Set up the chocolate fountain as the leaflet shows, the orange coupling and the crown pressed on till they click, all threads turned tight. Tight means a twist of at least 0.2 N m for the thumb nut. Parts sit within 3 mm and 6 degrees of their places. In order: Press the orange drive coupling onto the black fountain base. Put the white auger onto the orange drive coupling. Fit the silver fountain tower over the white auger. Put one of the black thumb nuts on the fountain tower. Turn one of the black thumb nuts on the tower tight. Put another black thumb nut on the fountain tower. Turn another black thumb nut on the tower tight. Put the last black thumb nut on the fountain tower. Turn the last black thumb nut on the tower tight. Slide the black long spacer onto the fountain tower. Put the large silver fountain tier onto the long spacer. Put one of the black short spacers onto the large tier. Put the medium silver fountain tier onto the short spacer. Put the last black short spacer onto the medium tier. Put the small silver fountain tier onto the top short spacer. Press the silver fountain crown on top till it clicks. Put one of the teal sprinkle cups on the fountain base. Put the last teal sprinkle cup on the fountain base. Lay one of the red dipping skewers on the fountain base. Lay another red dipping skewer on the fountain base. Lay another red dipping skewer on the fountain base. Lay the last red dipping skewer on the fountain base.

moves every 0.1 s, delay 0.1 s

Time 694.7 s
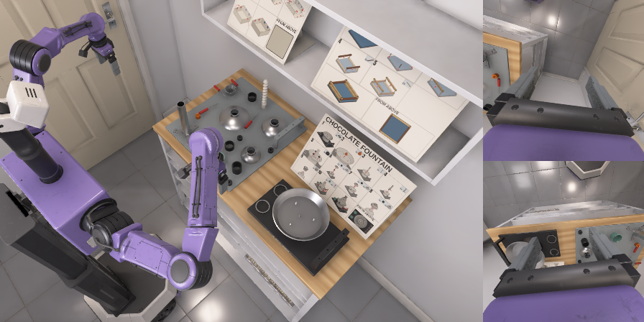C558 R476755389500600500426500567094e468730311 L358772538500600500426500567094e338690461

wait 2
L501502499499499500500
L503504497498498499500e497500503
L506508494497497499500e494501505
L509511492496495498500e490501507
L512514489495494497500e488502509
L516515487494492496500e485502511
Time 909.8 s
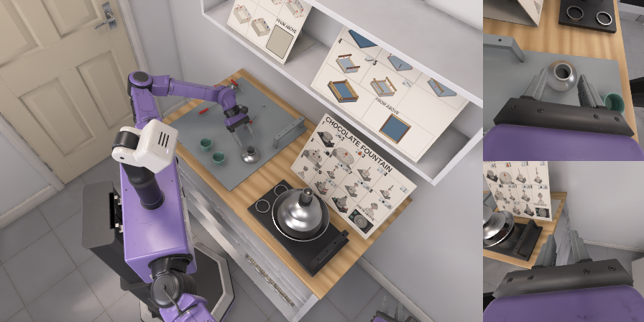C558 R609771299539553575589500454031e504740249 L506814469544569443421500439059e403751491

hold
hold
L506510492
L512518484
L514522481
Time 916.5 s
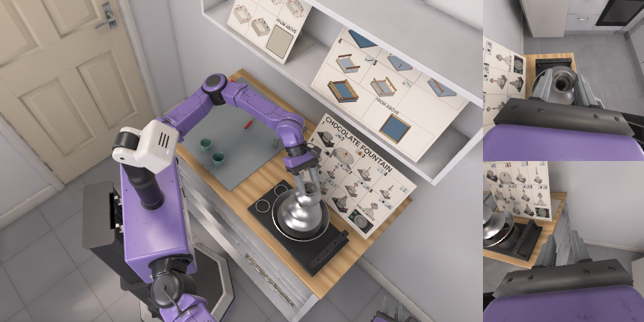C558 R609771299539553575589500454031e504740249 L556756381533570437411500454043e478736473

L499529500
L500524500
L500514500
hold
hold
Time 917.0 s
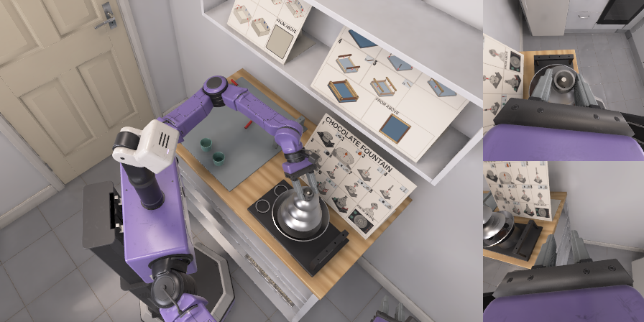C558 R609771299539553575589500454031e504740249 L556765381533570437411500454043e478740474

hold
hold
L500500501500500500512
hold
hold
hold
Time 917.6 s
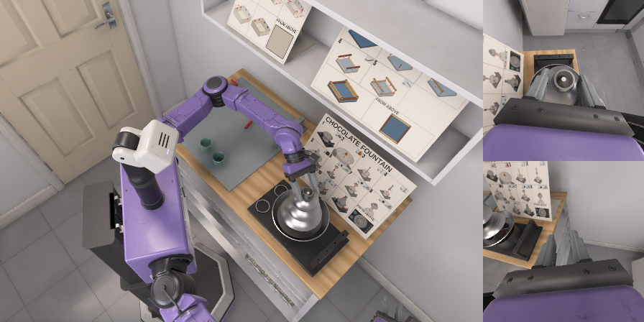C558 R609771299539553575589500454031e504740249 L556765381533570437411500454055e478740474

L499498501
L496491508
L491484517
L486483529501498500500
L481488540501496500500
L476498553501493501500
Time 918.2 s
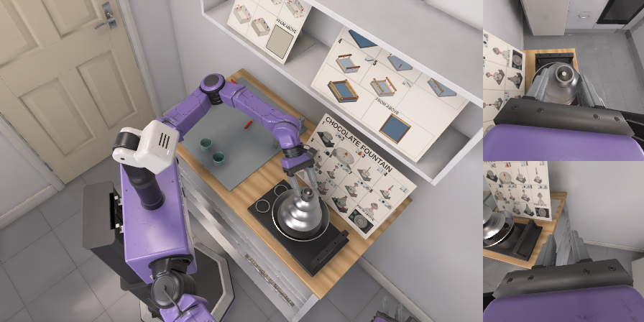C558 R609771299539553575589500454031e504740249 L553761387534570437412501453055e472739479

L472507564502491501516
L470515571502489502500
L469520574502488502500
L469522574502488502500
L469524574502487502500
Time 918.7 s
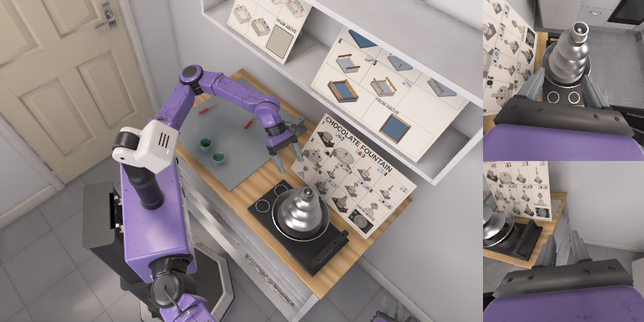C558 R609771299539553575589500454031e504740249 L541765414542572444420501440071e447743492

L469524574502486502500
L469525574502485503500
L468525574502485503500
L468525574502485503500
L468525574502484502500
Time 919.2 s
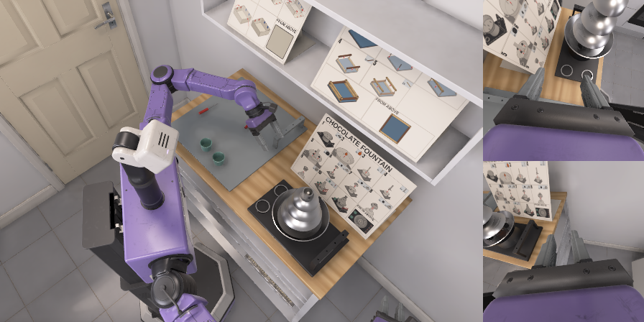C558 R609771299539553575589500454031e504740249 L529774442550574454432500427071e424748495

L469525574502484502500
L469525574501483502500e449507486
L468525574501483502500e455502485
L468525575501483502500e461500484
L468524574501483502500
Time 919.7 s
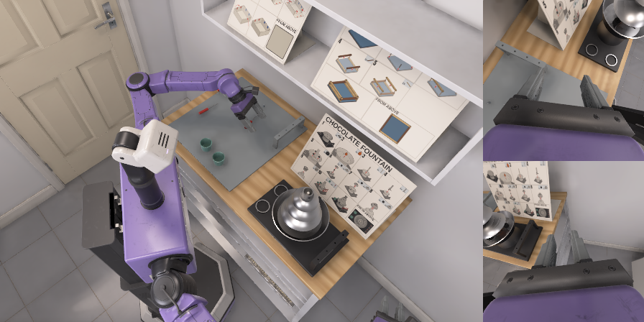C558 R609771299539553575589500454031e504740249 L514785475558576469453500412071e397752489

L469523574501483502500
L468524574501483503500
L468525574501483503500
L469525574501483503500
L469525574501483502500
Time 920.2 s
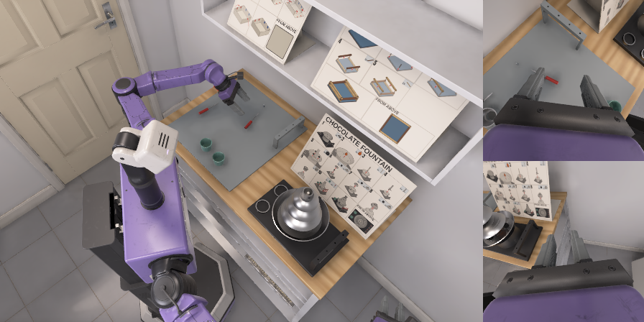C558 R609771299539553575589500454031e504740249 L501795506561578484476500403071e389753484

L469525574501483502500e498498499
L469525574501484503500
L470526573500484504500
L472527571500485504500
L474528568501485503500
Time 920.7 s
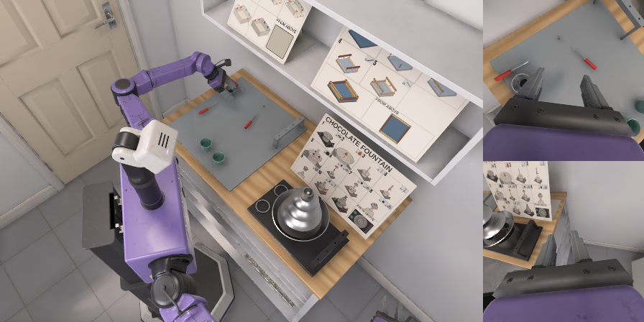C558 R609771299539553575589500454031e504740249 L489804534560580497496499400071e389753484

L480527555501488502500
L487524541501491502500
L495520523
L501516511501497501500
L503511503
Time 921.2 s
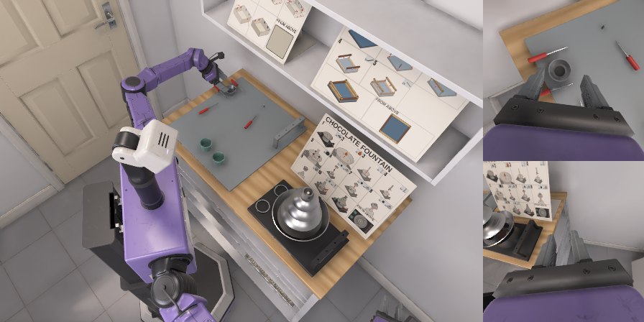C558 R609771299539553575589500454031e504740249 L480815556557582507512499401071e397755488

hold
hold
hold
L509512501
L516522502
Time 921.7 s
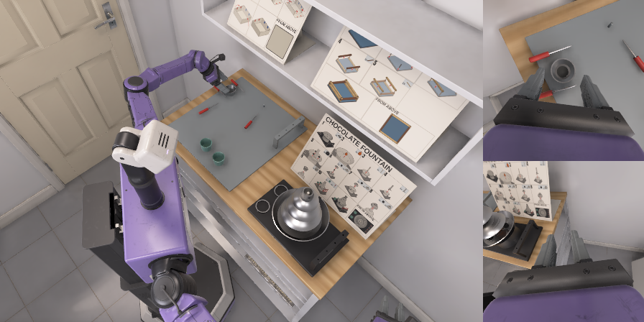C558 R609771299539553575589500454031e504740249 L481818557557582508514500401071e398755489

L520527502
L516522503
L509513502
hold
hold
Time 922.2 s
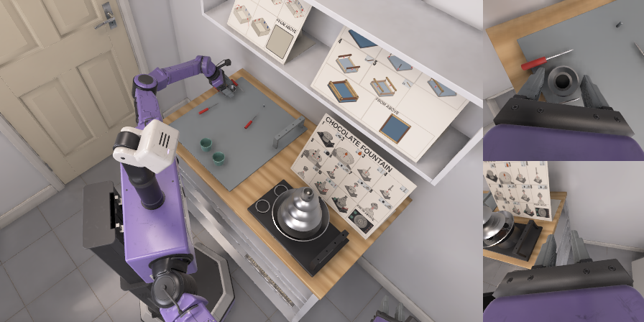C558 R609771299539553575589500454031e504740249 L488827558557582508513500401071e406755492

L500499500500500500460
L500500500500500500460
L500500500500500500460
L500500500500500500490
L500500500500500500490
L500500500500500500490
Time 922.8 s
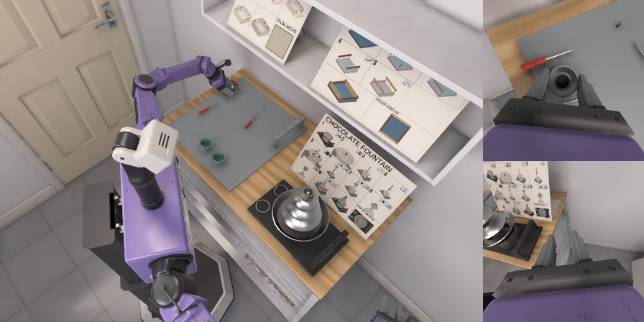C558 R609771299539553575589500454031e504740249 L488827558557582508513500401054e406755492

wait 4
L500489498
L502478495500501500500
L508467483500503500500
L514463468500505500500
L522461451500508500500e482495494
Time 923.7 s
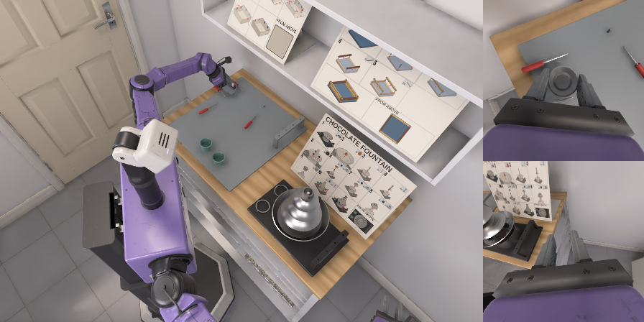C558 R609771300539553575589500454031e504740249 L489820555557582507512500401054e403755491

L527460439500510500500e482493493
L531462432500511500500
L532463428499511500500
L531465427499510500500
L531466426499509500500
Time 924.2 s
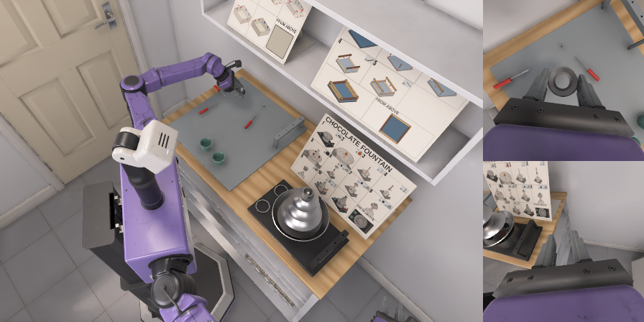C558 R609771299539553575589500454031e504740249 L502802526557582499497501400054e396753488

L530467425499508500500
L530468425499508500500
L529468424499508500500
L529468424500508500500
L528469424500507500500
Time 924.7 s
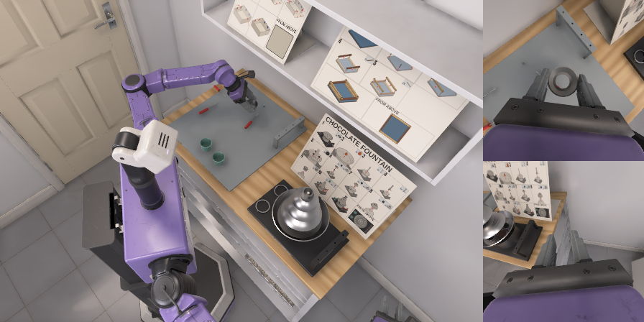C558 R609771299539553575589500454031e504740249 L515789495557582492486500401054e401753490

L528468425500507500500
L528469425499507500500
L528468425499507499500
L528470425499506499500
L528469425500506499500
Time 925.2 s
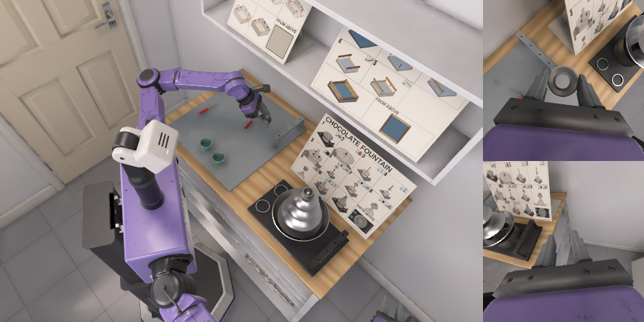C558 R609771299539553575589500454031e504740249 L527776464556582487477500403054e418749495

L527469424500506500500e563484501
L527469424500507500500
L527470424499507500500
L527470424499507499500
L527470424500507499500
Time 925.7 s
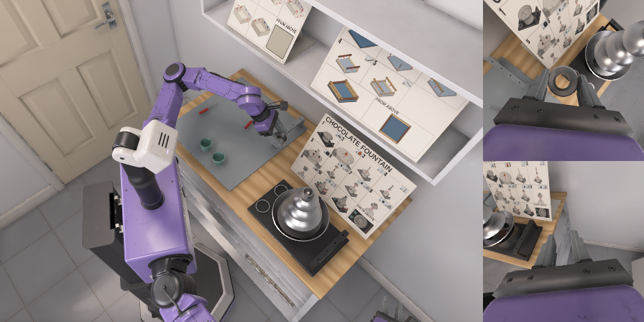C558 R609771299539553575589500454031e504740249 L538764435554582482469500405054e440743494

L526471424500508499500
L526471423500509499500
L526472423499509500500
L525474424499511499500e553480453
L524478428499512499500e547486452
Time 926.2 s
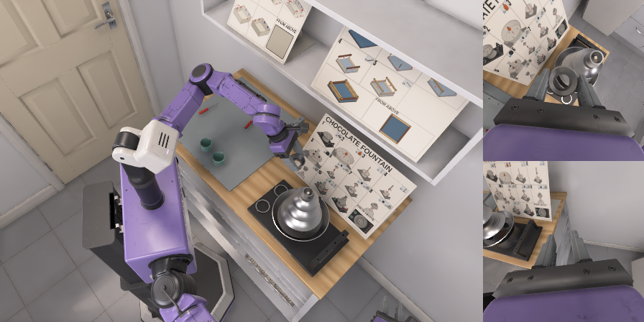C558 R609771299539553575589500454031e504740249 L549752403551582476458500409054e467732480

L519487440500511499500
L514496456500508499500
L508507475
L504515490499502499500
L501518499
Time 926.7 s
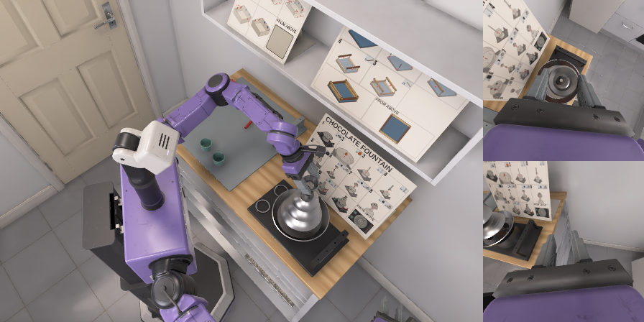C558 R609771299539553575589500454031e504740249 L556749382549582470447501415054e482727464

L500517501
L500511501
hold
hold
hold
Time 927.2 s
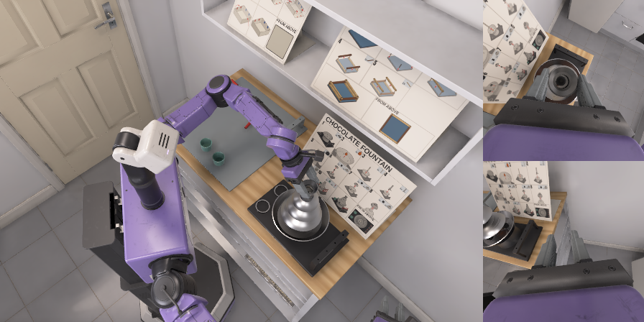C558 R609771299539553575589500454031e504740249 L556755382549582469447500415054e483730465

hold
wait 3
L501499500498500501500
L501499500496500503500
hold
L500500501497500502500
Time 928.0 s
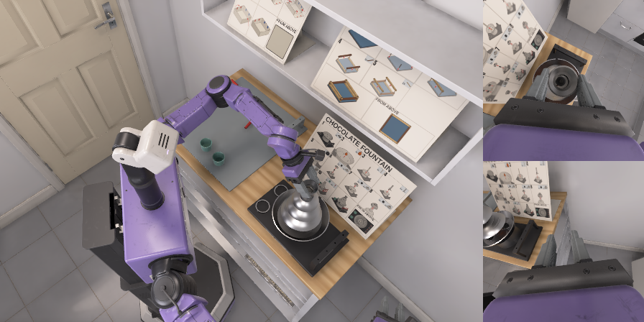C558 R609771299539553575589500454031e504740249 L556754382547582467447497415054e483731466

hold
hold
hold
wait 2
L499500499501500500500
L499500499502500500500
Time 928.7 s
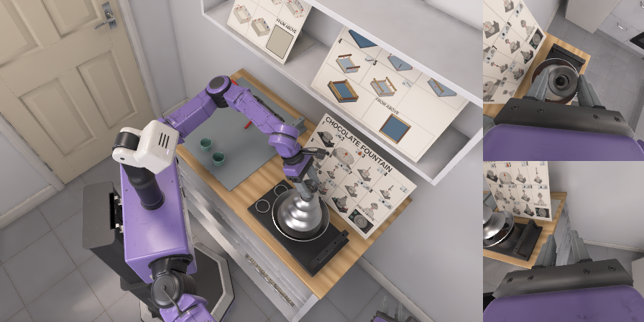C558 R609771299539553575589500454031e504740249 L556754382546582466447495416054e483732466

L499501499
L499502500
L500503500
L500504500
L500504500
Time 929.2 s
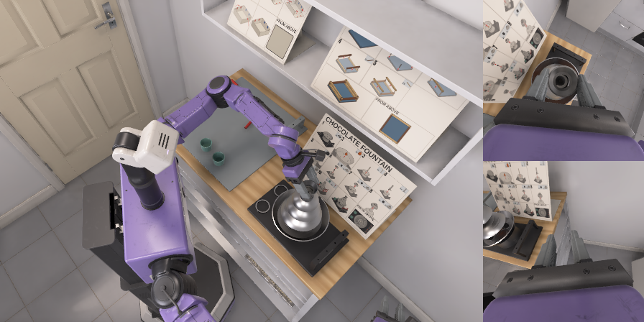C558 R609771299539553575589500454031e504740249 L556755382546582467447496415054e483731465

L499504500
hold
L500504500
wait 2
L500502500
L500500500
